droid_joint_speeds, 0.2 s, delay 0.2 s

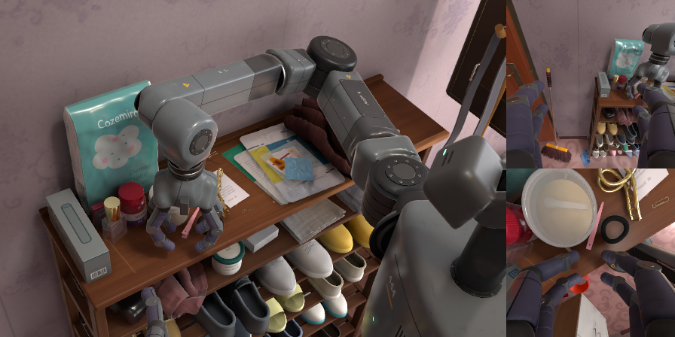R joints 87 86 -73 124 -82 102 44, 426 -293 44, 0 0 -100, -100 8 0, 35, tips 22 -27 176, 22 27 176, -22 27 176, -22 -27 176. L joints 33 44 -13 121 -89 62 -107, 559 14 220, 41 -86 -30, -90 -44 5, 151, tips 22 88 176, 22 -88 176, -22 -88 176, -22 88 176. Torso joints 652. Camera 458 439 974, -14 -69 -71, -99 11 9

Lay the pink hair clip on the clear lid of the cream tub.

[-0.04, 0.03, -0.02, 0.00, -0.03, -0.04, -0.04, 0.84, 0.000, 0.010, 0.000, 0.000, -0.015, 0.000, 0.000, -0.015, 0.000, 0.000, 0.015, 0.000, 0.00, 0.00, 0.00, 0.00, 0.00, 0.00, 0.00, 0.00, 0.000, 0.000, 0.000, 0.000, 0.000, 0.000, 0.000, 0.000, 0.000, 0.000, 0.000, 0.000, 0.000]
